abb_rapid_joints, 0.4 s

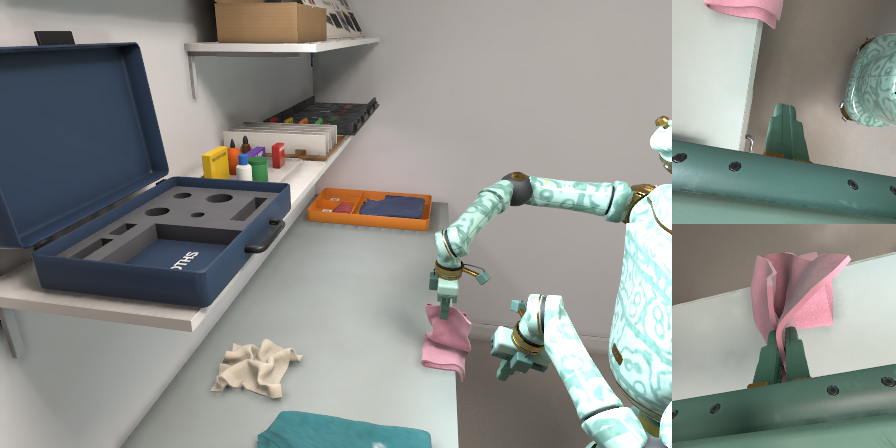R joints 103 12 -109 74 125 -93 -92, 548 -72 926, 1 -8 -100, 0 100 -8, 6. L joints 47 39 -49 126 91 -114 11, 421 122 909, 22 -28 -93, -97 1 -24, 0. Torso joints 315. Base. Camera 611 1006 1606, 19 -91 -38, -98 -20 0
T_ROB_R: MoveAbsJ [102.6,12.0,-109.4,73.7,124.8,-92.6,-92.1], vmax, fine, tool0;
T_ROB_R: g_MoveTo 6.0;
T_ROB_L: MoveAbsJ [46.7,38.6,-49.5,126.5,91.1,-113.6,10.7], vmax, fine, tool0;
T_ROB_L: g_MoveTo 0.0;
Set_torso [314.7];
Set_base [0.0,0.0,0.0];

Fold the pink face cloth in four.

T_ROB_R: MoveAbsJ [102.0,21.5,-106.0,80.0,123.5,-89.1,-96.7], vmax, fine, tool0;
T_ROB_R: g_MoveTo 0.0;
T_ROB_L: MoveAbsJ [46.7,38.7,-49.5,126.5,91.1,-113.7,10.7], vmax, fine, tool0;
